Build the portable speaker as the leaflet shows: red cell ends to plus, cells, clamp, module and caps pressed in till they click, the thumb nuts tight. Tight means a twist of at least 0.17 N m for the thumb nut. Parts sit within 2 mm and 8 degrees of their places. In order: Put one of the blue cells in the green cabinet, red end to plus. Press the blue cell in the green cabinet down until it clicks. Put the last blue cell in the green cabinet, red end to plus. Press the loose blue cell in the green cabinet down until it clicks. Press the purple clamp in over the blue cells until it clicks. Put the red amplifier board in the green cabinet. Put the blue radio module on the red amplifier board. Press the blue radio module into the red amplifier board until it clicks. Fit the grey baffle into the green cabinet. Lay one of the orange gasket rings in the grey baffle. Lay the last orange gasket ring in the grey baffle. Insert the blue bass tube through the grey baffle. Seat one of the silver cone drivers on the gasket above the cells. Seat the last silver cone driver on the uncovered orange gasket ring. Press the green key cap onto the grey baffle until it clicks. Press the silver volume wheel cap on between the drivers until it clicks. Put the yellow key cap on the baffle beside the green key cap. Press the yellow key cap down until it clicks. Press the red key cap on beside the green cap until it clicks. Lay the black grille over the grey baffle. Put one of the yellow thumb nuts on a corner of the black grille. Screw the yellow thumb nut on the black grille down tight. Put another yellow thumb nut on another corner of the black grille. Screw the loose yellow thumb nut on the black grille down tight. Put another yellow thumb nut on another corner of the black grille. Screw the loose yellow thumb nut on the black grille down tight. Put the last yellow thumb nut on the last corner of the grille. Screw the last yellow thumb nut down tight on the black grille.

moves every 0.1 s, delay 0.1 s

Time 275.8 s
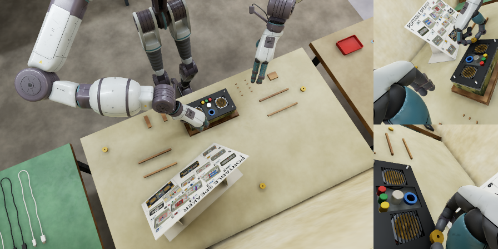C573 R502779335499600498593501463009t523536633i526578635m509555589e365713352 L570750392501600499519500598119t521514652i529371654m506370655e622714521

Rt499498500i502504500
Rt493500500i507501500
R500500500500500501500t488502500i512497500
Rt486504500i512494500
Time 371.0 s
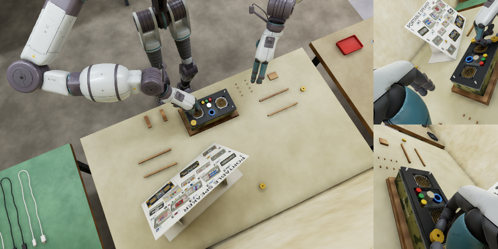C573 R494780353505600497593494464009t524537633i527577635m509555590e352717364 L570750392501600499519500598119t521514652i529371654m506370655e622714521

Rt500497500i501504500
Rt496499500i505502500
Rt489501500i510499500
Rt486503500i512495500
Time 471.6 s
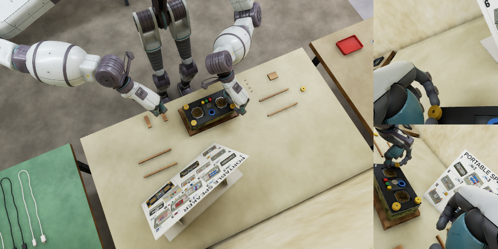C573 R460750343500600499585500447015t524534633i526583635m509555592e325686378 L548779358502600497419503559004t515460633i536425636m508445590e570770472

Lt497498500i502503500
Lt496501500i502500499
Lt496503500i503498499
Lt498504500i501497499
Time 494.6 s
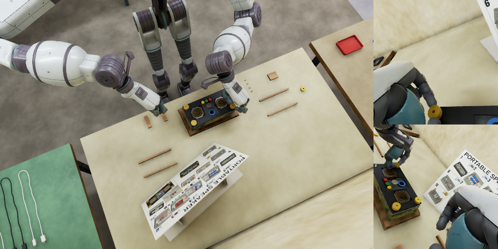C573 R460750343500600499585500447015t524534633i526583635m509555592e325686378 L548780358502600497419503559008t520462633i529423636m508445590e570770472

Lt495492499i504508498
Li503508498
Lt498492499i502507498
Lt497498500i503502500
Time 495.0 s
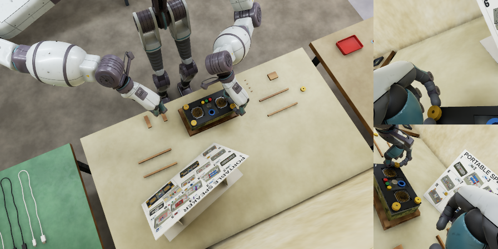C573 R460750343500600499585500447015t524534633i526583635m509555592e325686378 L548780357502600497419503559003t514459633i536426636m508445590e570770472

Lt496501500i503499500
Lt496503499i503498499
Lt499505499i500496499
Lt505505500i495494500
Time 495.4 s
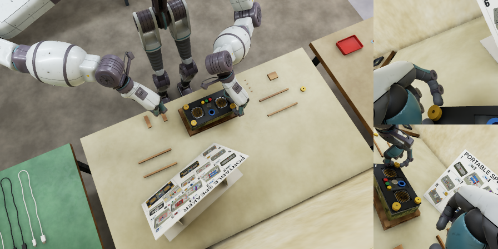C573 R460750343500600499585500447015t524534633i526583635m509555592e325686378 L548780358502600497419503559003t509459633i541426636m508445590e570770472

Lt512505500i490494500
Lt514504500i488495500
Lt510502500i491499500
Lt505498499i496503499
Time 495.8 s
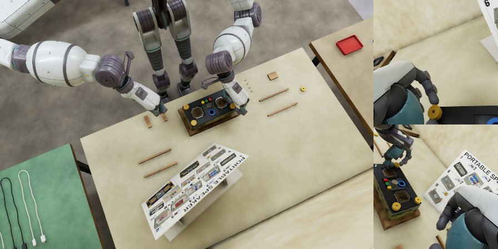C573 R460750343500600499585500447015t524534633i526583635m509555592e325686378 L548780358502600497419503559013t520465633i531419636m508445590e570770472

Lt502495499i499507499
Lt500493499i500508499
Lt499494499i501506499
Lt498495499i502505498
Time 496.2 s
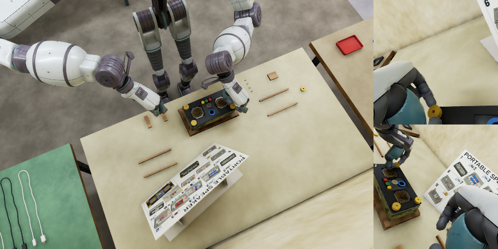C573 R460750343500600499585500447015t524534633i526583635m509555592e325686378 L548780358502600497419503559009t524463633i526423636m508445590e570770472

Lt497495499i503505498
Lt496494499i504506498
Lt495494499i505507498
Lt495493498i505507498
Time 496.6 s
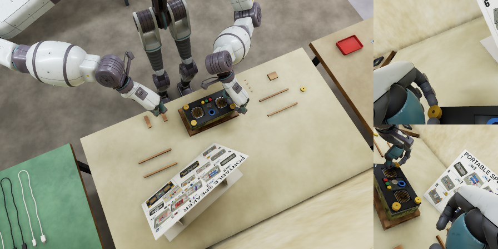C573 R460750343500600499585500447015t524534633i526583635m509555592e325686378 L548780358502600497419503559007t520462633i531423636m508445590e570770472

Lt495492498i504508498
Li502508498
Lt498493499
Lt497499500i503501499
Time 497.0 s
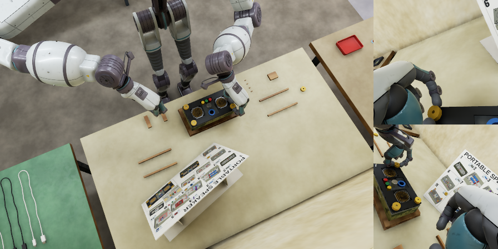C573 R460750343500600499585500447015t524534633i526583635m509555592e325686378 L548780357502600497419503559002t513458633i538427636m508445590e570770472

Lt496502500i504498499
Lt497504500i502497500
Lt502505500i497495500
Lt509505500i491494500
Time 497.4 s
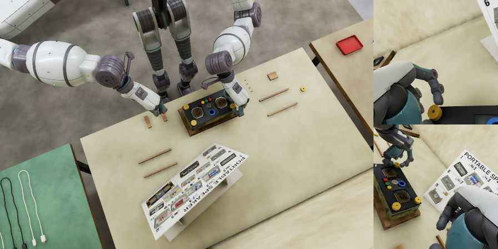C573 R460750343500600499585500447015t524534633i526583635m509555592e325686378 L548780358502600497419503559007t509461633i540424636m508445590e570770472

Lt514504500i488494500
Lt512502500i490497500
Lt507500500i494501500
Lt503496499i498506499
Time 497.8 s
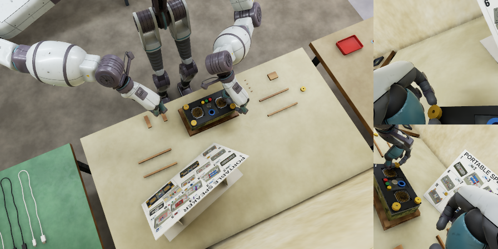C573 R460750343500600499585500447015t524534633i526583635m509555592e325686378 L548780358502600497419503559013t523465633i528419635m508445590e570770472

Lt501494499i500508499
Lt499494499
Lt498495499i501505499
Lt497495498i502505498
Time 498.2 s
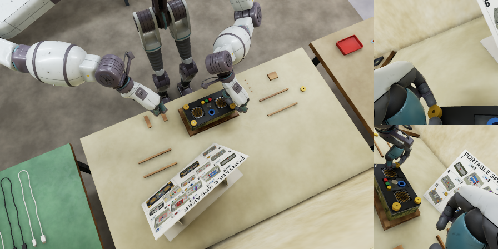C573 R460750343500600499585500447015t524534633i526583635m509555592e325686378 L548780358502600497419503559009t524463633i527423636m508445590e570770472

Lt496494498i504505498
Lt496494498i505506498
Lt495493499i505507498
Lt495492499i504507498
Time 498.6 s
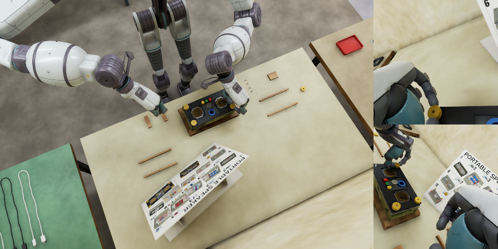C573 R460750343500600499585500447015t524534633i526583635m509555592e325686378 L548780358502600497419503559006t518461633i533424636m508445590e570770472

Lt496492499i503507498
Li502507498
Lt497499500i503502500
Lt496502500i503499500
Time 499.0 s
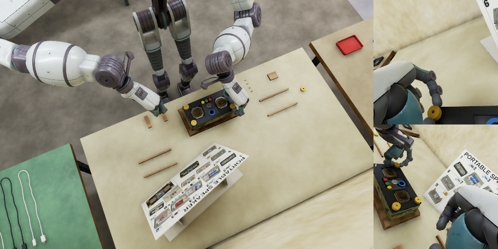C573 R460750343500600499585500447015t524534633i526583635m509555592e325686378 L548780357502600497419503559001t512458633i539427636m508445590e570770472

Lt496503500i503497500
Lt500505500i499496500
Lt507505500i494494500
Lt512505500i488494500
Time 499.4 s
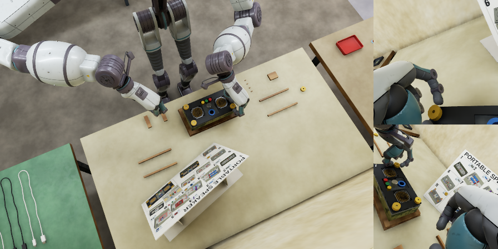C573 R460750343500600499585500447015t524534633i526583635m509555592e325686378 L548780358502600497419503559008t511462633i539423636m508445590e570770472

Lt513503500i488495500
Lt509501499i492500499
Lt504498499i497504499
Lt501494499i499508499
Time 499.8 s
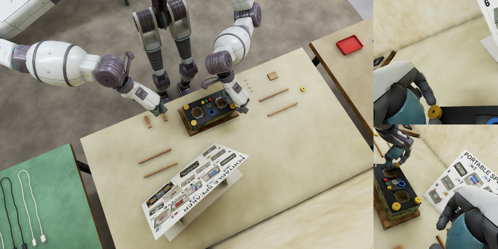C573 R460750343500600499585500447015t524534633i526583635m509555592e325686378 L548780358502600497419503559013t524465633i527419635m508445590e570770472

Lt499493499i500507499
Li501506499
Lt498495499i502505498
Lt497495498i504506498
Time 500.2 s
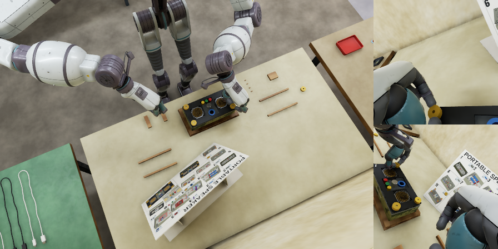C573 R460750343500600499585500447015t524534633i526583635m509555592e325686378 L548780358502600497419503559008t523462633i527423636m508445590e570770472

Lt496494498i505506498
Lt495493498i505507498
Lt495493499i504507498
Lt496492499i503508498
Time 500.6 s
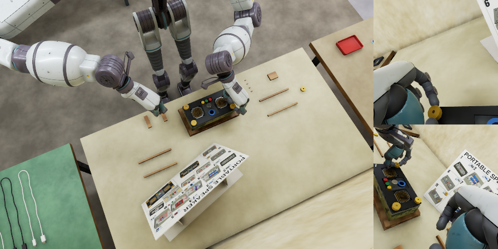C573 R460750343500600499585500447015t524534633i526583635m509555592e325686378 L548780358502600497419503559005t516460633i534425636m508445590e570770472

Lt498492499i503508498
Lt497498500i503503500
Lt497501500i503500500
Lt496503500i503497500
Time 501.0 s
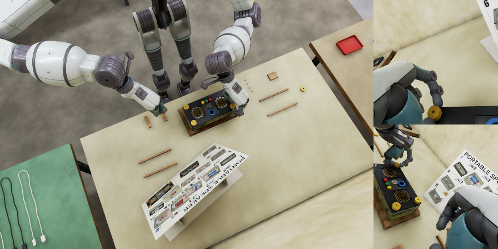C573 R460750343500600499585500447015t524534633i526583635m509555592e325686378 L548780358502600497419503559002t511458633i540427636m508445590e570770472

Lt498504500i501496499
Lt504505500i496494500
Lt510505500i490494500
Lt514504500i488495500
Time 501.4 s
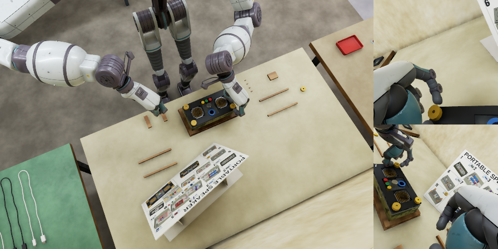C573 R460750343500600499585500447015t524534633i526583635m509555592e325686378 L548780358502600497419503559010t514463633i536420636m508445590e570770472

Li491498499
Lt506499499i495503499
Lt502495499i498507499
Lt501493499i500508499
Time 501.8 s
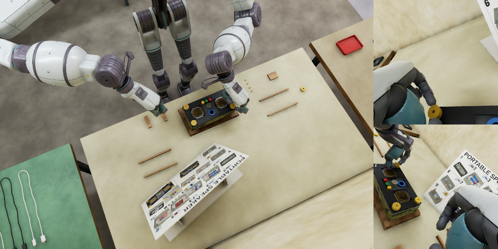C573 R460750343500600499585500447015t524534633i526583635m509555592e325686378 L548780358502600497419503559010t524464632i527422635m508445590e570770472

Lt500494499
Lt499495499i502505499
Lt497495498i503505498
Lt496494498i504506498
Lt495494499i505506498
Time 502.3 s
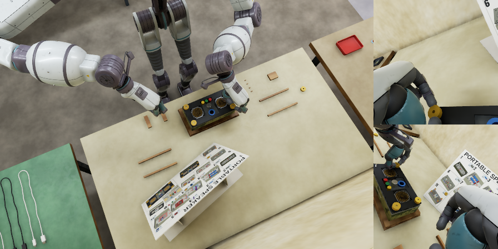C573 R460750343500600499585500447015t524534633i526583635m509555592e325686378 L548780358502600497419503559008t522462633i529423636m508445590e570770472

Lt495493499i505507498
Lt495492499i504508498
Li502508498
Lt498493499i501507498
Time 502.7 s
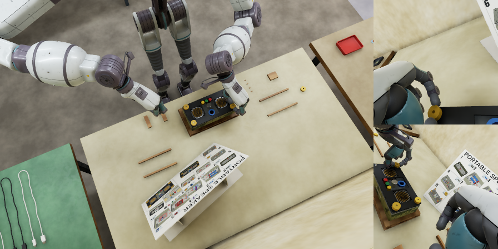C573 R460750343500600499585500447015t524534633i526583635m509555592e325686378 L548780358502600497419503559003t514459633i537426636m508445590e570770472

Lt497499500i502501500
Lt495502500i503498500
Lt497503500
Lt502505500i499496500
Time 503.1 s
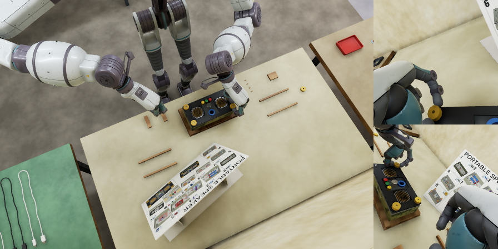C573 R460750343500600499585500447015t524534633i526583635m509555592e325686378 L548780358502600498419503559003t509459633i540426636m508445590e570770472

L500500500t509505500i493494500
Lt513505500i488494500
Lt512503499i488496499
Lt507500499i493501499
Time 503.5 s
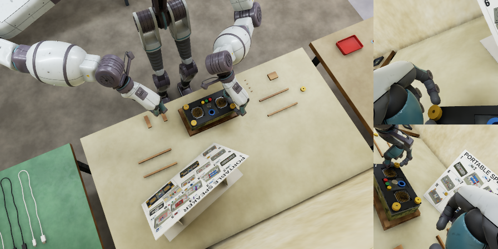C573 R460750343500600499585500447015t524534633i526583635m509555592e325686378 L548780358502600497419503559012t520465633i531419636m508445590e570770472

Lt503497499i497505499
Lt501494499i500508499
Lt500494499i501507499
Lt499495499
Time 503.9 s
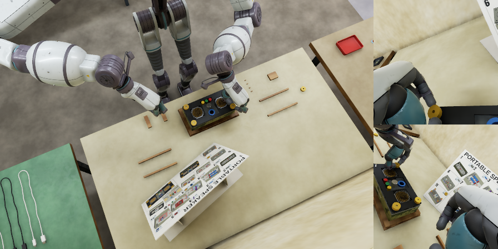C573 R460750343500600499585500447015t524534633i526583635m509555592e325686378 L548780358502600497419503559010t524463632i526422635m508445590e570770472

Lt498495499i503505498
Lt497494499i504505498
Lt495494499i504506498
Lt495493498i504507498
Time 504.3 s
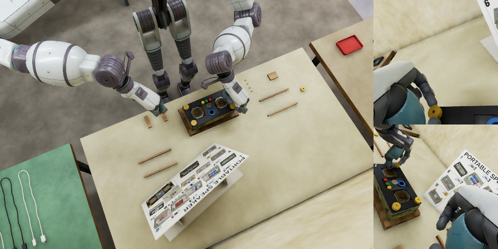C573 R460750343500600499585500447015t524534633i526583635m509555592e325686378 L548780358502600497419503559008t521462633i530423636m508445590e570770472

Lt495493498i504507498
Lt496492499i503508498
Li502507498
Lt497498500i503502500
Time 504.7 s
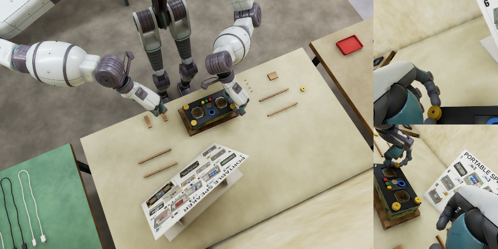C573 R460750343500600499585500447015t524534633i526583635m509555592e325686378 L548780357502600497419503559003t514459633i536426636m508445590e570770472

Lt496501500i503499500
Lt496503500i504498500
Lt499504500i501496500
Lt505505500i495494500
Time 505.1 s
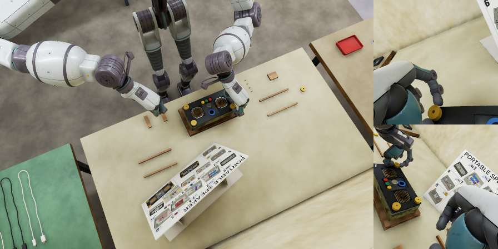C573 R460750343500600499585500447015t524534633i526583635m509555592e325686378 L548780358502600498419503559004t509460633i541425636m508445590e570770472

Lt512505500i489494500
Lt513504500i487495500
Lt510502499i491499499
Lt505498500i496503499
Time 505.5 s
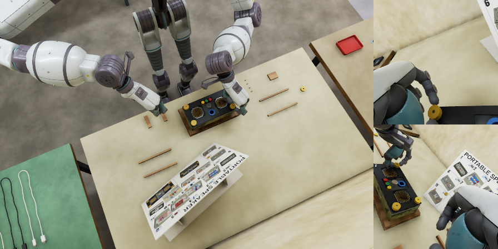C573 R460750343500600499585500447015t524534633i526583635m509555592e325686378 L548780358502600497419503559012t520465633i531419636m508445590e570770472

Lt502495499i499507498
Lt500493499i500508499
Lt499495499i501506499
Lt498495499i502505499
